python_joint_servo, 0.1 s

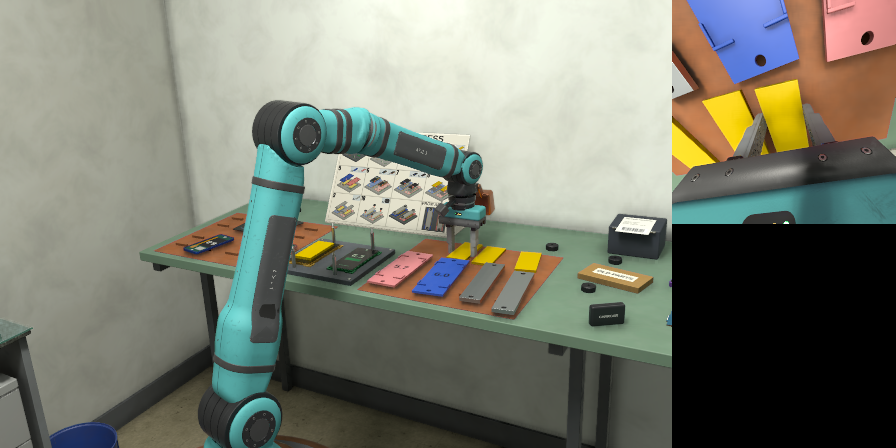R joints 37 14 100 0 66 -17, 628 -428 16, 0 0 -100, 35 94 0, 51. Base. Camera -1101 -532 683, 92 23 -32, 22 -97 -7
arm.servo_j([0.647, 0.246, 1.742, 0.002, 1.152, -0.293])
arm.gripper.move(0.051)
base.move(0.000, 0.000, 0.000)

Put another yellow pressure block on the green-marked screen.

arm.servo_j([0.640, 0.217, 1.720, 0.002, 1.202, -0.285])
arm.gripper.move(0.047)
